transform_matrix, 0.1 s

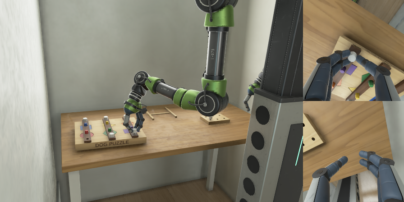R 374 -276 103, 0 0 -100, -29 -96 0, 27, tips 0 -22 145, 12 21 146, -12 22 146. L 320 447 75, 3 -6 -100, -42 91 -7, 11, tips 0 13 145, 12 -16 147, -12 -14 147. Base. Camera -714 706 563, 90 -30 -31, -30 -95 4
right matrix: 0.958 -0.288 0.005 0.374 -0.288 -0.958 0.002 -0.276 0.004 -0.004 -1.000 0.103; gripper: 0.027; thumb: 0.000 -0.022 0.145; index: 0.012 0.021 0.146; middle: -0.012 0.022 0.146
left matrix: -0.908 -0.419 0.027 0.320 -0.420 0.905 -0.062 0.447 0.001 -0.068 -0.998 0.075; gripper: 0.011; thumb: 0.000 0.013 0.145; index: 0.012 -0.016 0.147; middle: -0.012 -0.014 0.147
base: 0.000 0.000 0.000

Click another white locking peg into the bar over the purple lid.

right matrix: 0.958 -0.288 0.005 0.374 -0.288 -0.958 0.003 -0.276 0.004 -0.004 -1.000 0.103; index: 0.012 0.022 0.146
left matrix: -0.907 -0.420 0.028 0.320 -0.421 0.905 -0.063 0.446 0.001 -0.069 -0.998 0.060; gripper: 0.000; thumb: 0.000 -0.001 0.138; index: 0.012 -0.002 0.142; middle: -0.012 -0.001 0.142
